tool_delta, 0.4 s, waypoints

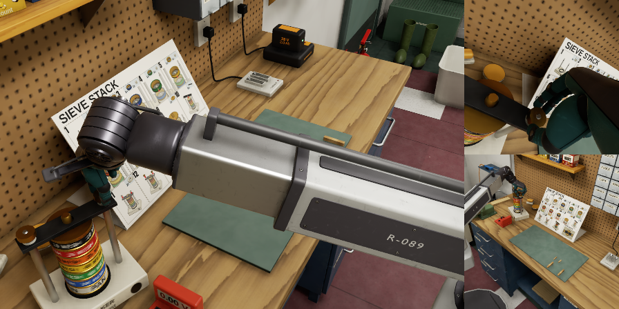R -229 555 563, 1 100 0, -51 1 86, 24, tips 15 27 122, 23 66 122, 6 66 122, -8 28 69, -16 31 59. Base. Camera 794, 0 64 77, 100 0 0

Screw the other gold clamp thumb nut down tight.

R500500500499501519483t503530488i498486496m499486494r500500496l500500498 B500500500
